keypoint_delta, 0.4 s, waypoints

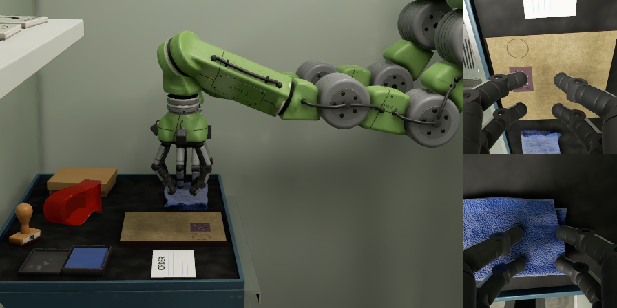R -90 493 1743, 1 100 0, 1 0 100, 32, tips 19 -24 147, 18 24 146, -18 24 147, -18 -24 147. L -84 407 1406, 1 100 9, -100 1 1, 26, tips 18 21 146, 18 -21 147, -18 -21 146, -18 21 146. Camera 518, 1 24 97, 100 -2 0

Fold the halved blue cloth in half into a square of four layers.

R500509500500500505500500496t500500500i500500500m500500500r500500500 L500500500505500500496500500t500500500i500500500m500500500r500500500
